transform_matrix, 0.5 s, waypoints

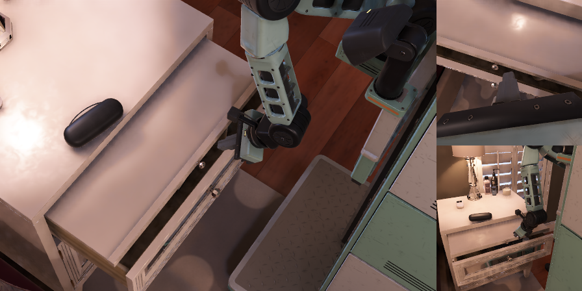R 428 204 804, 59 15 -79, 47 -87 18, 0. Camera 57 910 2216, 23 -43 -87, -82 -56 6
matrix: 0.657 0.467 0.591 0.428 0.477 -0.865 0.153 0.204 0.583 0.181 -0.792 0.804; gripper: 0.000

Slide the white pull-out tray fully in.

matrix: 0.657 0.468 0.591 0.434 0.478 -0.865 0.153 0.205 0.583 0.182 -0.792 0.764
